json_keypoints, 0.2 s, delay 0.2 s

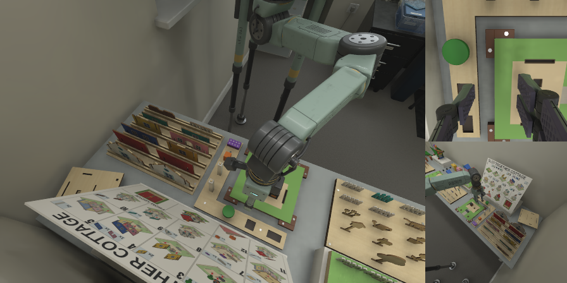R 797 158 76, 0 0 -100, -100 1 0, 50. Base. Camera 1011 145 621, -50 -24 -83, -43 90 -1
{"arm": {"points": [796.4, 158.2, 195.6, 832.0, 157.8, 75.7, 762.0, 158.6, 75.4]}, "base": [0.0, 0.0, 0.000]}

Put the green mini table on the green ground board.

{"arm": {"points": [846.6, 116.8, 195.2, 882.5, 116.5, 75.4, 812.4, 117.3, 74.9]}, "base": [0.0, 0.1, 0.000]}
